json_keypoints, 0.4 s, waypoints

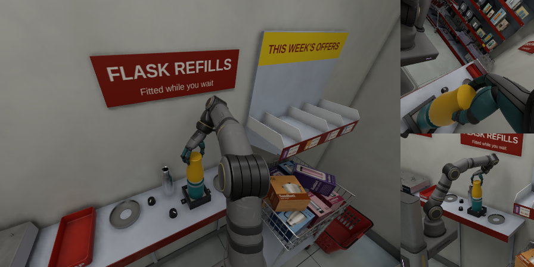R 442 -64 239, 0 0 -100, -16 99 0, 49, tips 13 10 105, 18 71 105, 4 71 105. Base. Camera 20 119 653, 75 -37 -54, -44 -90 0
{"arm": {"points": [441.7, -64.0, 358.7, 447.1, -98.2, 238.8, 436.0, -30.5, 238.5], "thumb": [12.7, 9.9, 104.7], "index": [17.9, 71.2, 105.4], "middle": [3.6, 71.0, 105.3]}, "base": [0.0, 0.0, 0.000]}

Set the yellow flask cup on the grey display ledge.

{"arm": {"points": [440.9, -55.7, 447.4, 442.0, -82.3, 327.3, 438.7, -28.6, 327.5], "thumb": [15.0, 39.9, 97.7], "index": [16.9, 50.8, 102.4], "middle": [4.1, 58.3, 103.0]}}
